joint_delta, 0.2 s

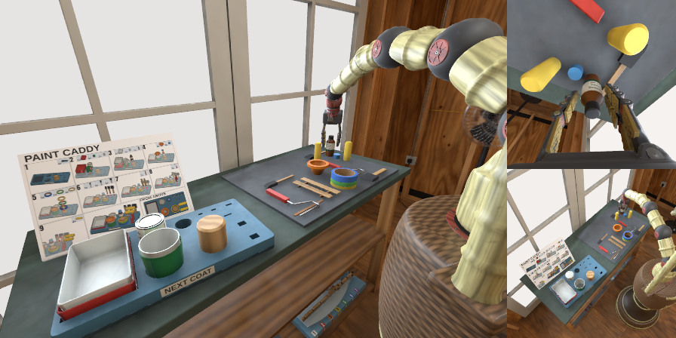R joints 11 59 12 44 -9 51 31, 888 -206 930, 21 -16 -97, 62 79 0, 58. Torso joints 265. Base. Camera -153 516 1278, 89 -24 -38, -27 -96 -4

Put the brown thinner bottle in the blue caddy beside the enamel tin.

R500503502499500494501500
